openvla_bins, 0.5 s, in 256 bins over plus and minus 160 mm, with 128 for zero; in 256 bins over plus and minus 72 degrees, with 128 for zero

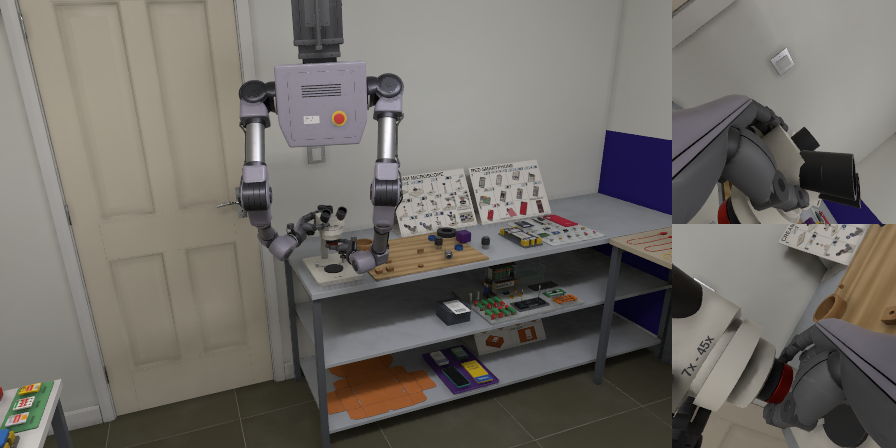R -13 82 1984, -85 -14 51, 52 -17 83, 30, tips 15 15 124, 23 77 126, 5 44 74, -11 40 66, -27 38 59. L -51 -16 1943, 94 -24 23, 32 46 -83, 74, tips 15 -5 125, 25 -97 126, 5 -91 126, -12 -43 56, -28 -40 51. Base. Camera 1639, -5 -94 -33

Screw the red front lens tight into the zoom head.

128 127 130 127 92 116 32 129 146 124 127 108 122 128 128 124 128 128 124 128 128 126 128 128 128 128 128 128 158 128 128 128 128 128 128 128 128 128 128 128 128 128 128 128 128 128 128
